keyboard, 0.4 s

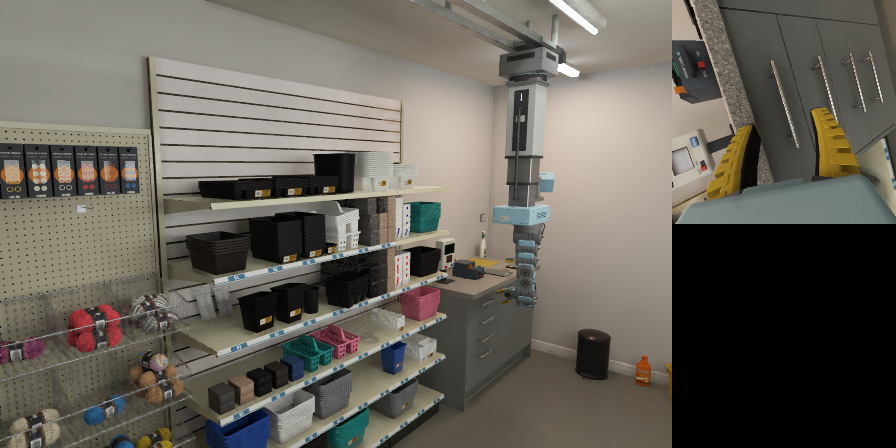R 1205 954 3068, -34 51 79, 35 85 -40, 65. Base. Camera 1051, 0 13 99, 100 1 0

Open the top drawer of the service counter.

> a8 f1 s7 i1 l1 x1
